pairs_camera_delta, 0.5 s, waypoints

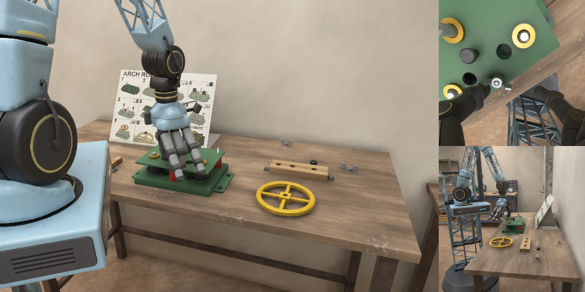R -135 40 918, 2 92 40, 51 34 -79, 71, tips 0 -47 176, 30 125 157, 0 47 178, -30 125 157. Base. Camera 510, -1 -92 -40

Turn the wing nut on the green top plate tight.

position x=+46 y=+12 z=-26 rotation rx=+0.2 ry=+0.0 rz=+0.2 grip=+2 thumb thumb_x=+0 thumb_y=-2 thumb_z=-1 index index_x=+0 index_y=+0 index_z=+0 middle middle_x=+0 middle_y=+0 middle_z=+0 ring ring_x=+0 ring_y=-1 ring_z=+0
